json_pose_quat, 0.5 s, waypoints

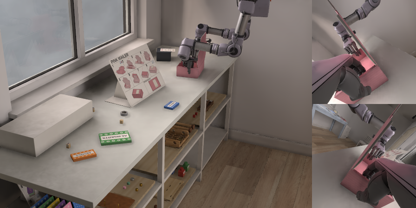R 378 -145 832, 1 21 -98, 5 98 22, 31, tips 15 24 124, 23 70 125, 5 70 125, -11 39 69, -27 38 59. L 391 85 833, -1 -21 -98, 5 98 -21, 27, tips 15 -26 124, 22 -68 125, 5 -68 125, -11 -41 65, -27 -38 58. Base. Camera -43 2796 1793, 22 -89 -41, -97 -24 1
{"right": {"position": [0.378, -0.145, 0.832], "rotation": [0.002, 0.025, 0.994, 0.108], "gripper": 0.031, "thumb": [0.015, 0.024, 0.124], "index": [0.023, 0.070, 0.125], "middle": [0.005, 0.070, 0.125], "ring": [-0.011, 0.039, 0.069], "little": [-0.027, 0.038, 0.059]}, "left": {"position": [0.391, 0.085, 0.833], "rotation": [0.002, -0.026, -0.994, 0.108], "gripper": 0.027, "thumb": [0.015, -0.026, 0.124], "index": [0.022, -0.068, 0.125], "middle": [0.005, -0.068, 0.125], "ring": [-0.011, -0.041, 0.065], "little": [-0.027, -0.038, 0.058]}, "base": [0.000, 0.000, 0.000]}

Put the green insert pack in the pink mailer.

{"right": {"position": [0.377, -0.147, 0.838], "rotation": [0.001, 0.025, 0.993, 0.113], "gripper": 0.051, "thumb": [0.015, 0.013, 0.124], "index": [0.024, 0.080, 0.125], "middle": [0.005, 0.080, 0.125], "ring": [-0.011, 0.040, 0.066]}, "left": {"position": [0.391, 0.088, 0.839], "rotation": [0.004, -0.025, -0.993, 0.114], "gripper": 0.049, "thumb": [0.015, -0.014, 0.124], "index": [0.024, -0.080, 0.125], "middle": [0.005, -0.079, 0.125], "ring": [-0.012, -0.040, 0.066], "little": [-0.027, -0.037, 0.060]}}
